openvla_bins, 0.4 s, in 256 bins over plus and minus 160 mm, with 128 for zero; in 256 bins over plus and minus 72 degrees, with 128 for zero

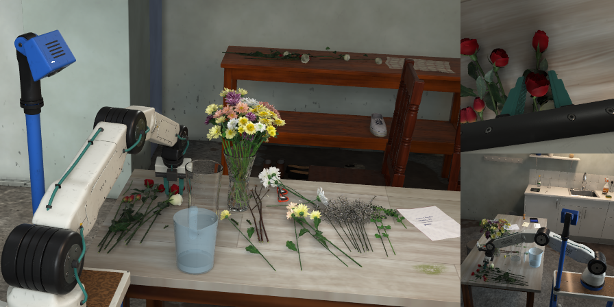R -183 121 2319, -2 78 62, 100 6 -3, 34. Camera 1000, 3 -93 -37

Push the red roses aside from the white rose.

128 129 128 132 129 127 72
